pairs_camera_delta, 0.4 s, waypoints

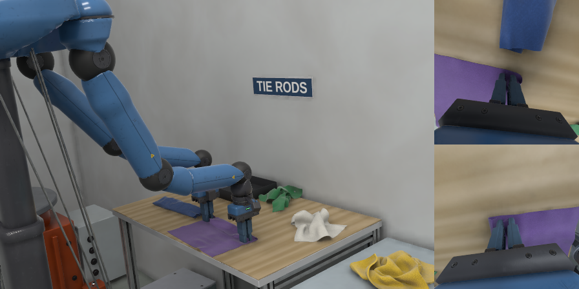R 94 309 1673, 9 97 22, -79 20 -58, 12. L -35 273 1889, 9 97 22, 79 -20 58, 11. Base. Camera 1544, -9 -97 -22

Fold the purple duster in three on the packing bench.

R: position x=+4 y=+0 z=+4 grip=-7 | L: position x=+5 y=+0 z=+4 grip=-10 | base forward=+0 left=+0 turn_left=+0.0
